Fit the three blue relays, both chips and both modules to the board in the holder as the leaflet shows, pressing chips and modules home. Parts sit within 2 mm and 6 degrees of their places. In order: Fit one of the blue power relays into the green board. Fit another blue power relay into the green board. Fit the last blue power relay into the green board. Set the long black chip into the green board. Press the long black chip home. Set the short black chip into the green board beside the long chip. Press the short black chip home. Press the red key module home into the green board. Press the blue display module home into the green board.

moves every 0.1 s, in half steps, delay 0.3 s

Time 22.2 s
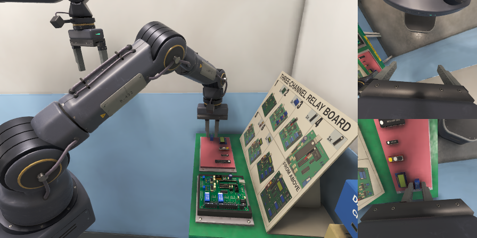C525 R528610431500600500401500516022e489516373 L428540425500600500415500553110e351476410

hold
hold
hold
hold
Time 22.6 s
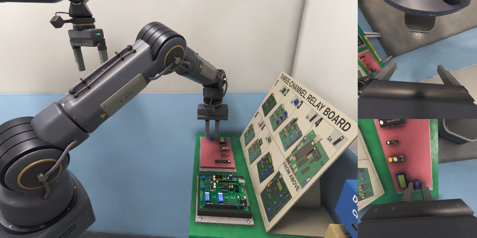C525 R529610431500600500401500516019e489517373 L428540425500600500415500553110e351476410

R498486500
R496472498
R496456490
R498448476
R499456444
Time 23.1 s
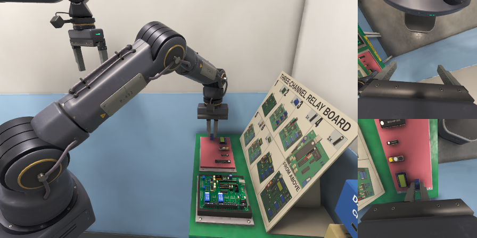C525 R529608431500600500401500516012e489516373 L428540425500600500415500553110e351476410

R500472412500498500500
R500488392
R500494386
R500498382500498500500
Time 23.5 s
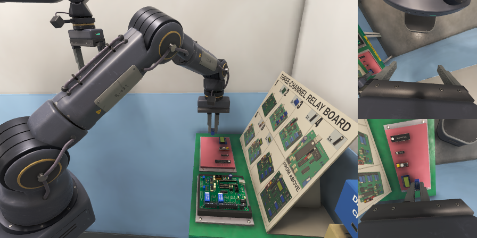C525 R529600423500600500401500516012e487509367 L428540425500600500415500553110e351476410

R500498382
R498498386498498500500
R498498386498498500500
R500498382
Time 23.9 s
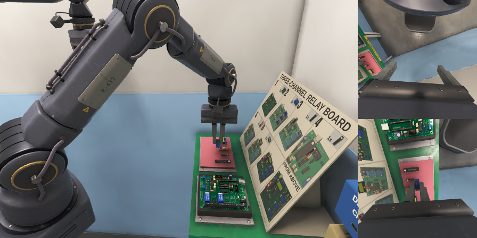C525 R529599400500600501401500514012e485499351 L428540425500600500415500553110e351476410

R500498384500498500500
R500498386
R500498390500498500500
R500502400500498500500
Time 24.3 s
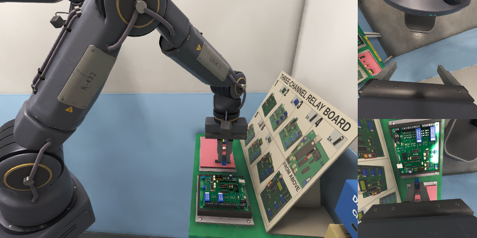C525 R530599376500600500401500513012e481493338 L428540425500600500415500553110e351476410

R498510416
R497520448
R499526474
R498518490
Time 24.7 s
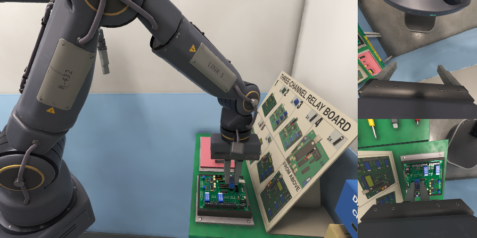C525 R530600354500600500401500512012e477490328 L428540425500600500415500553110e351477410

hold
hold
hold
R500502500
